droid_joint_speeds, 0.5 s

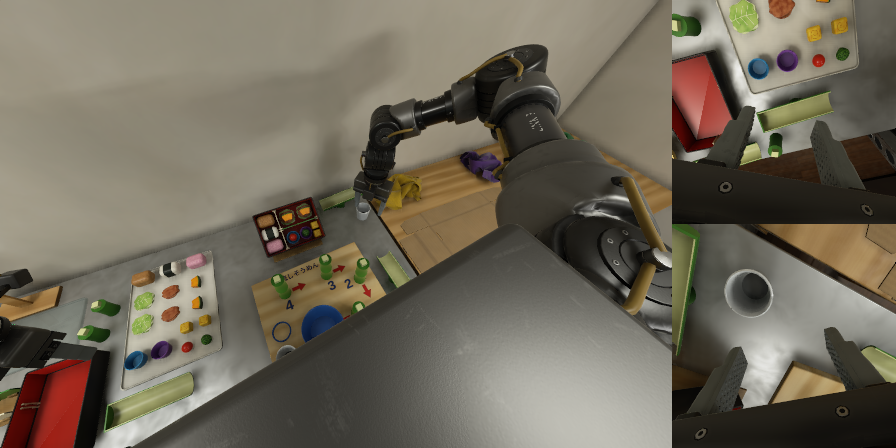R joints 95 48 -122 102 -60 -1 19, 480 -367 119, -2 4 -100, -83 -56 0, 74. L joints 116 57 -120 135 -75 4 -50, 380 359 255, 0 0 -100, -57 -82 0, 54. Torso joints 877. Base. Camera 113 -36 712, 50 -28 -82, -49 -87 0

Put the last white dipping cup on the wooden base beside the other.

[-0.06, -0.12, 0.00, -0.34, 0.04, 0.08, -0.27, 0.33, 0.00, -0.01, 0.00, 0.02, 0.00, 0.00, 0.02, 0.51, 0.000, 0.000, 0.000, 0.000]
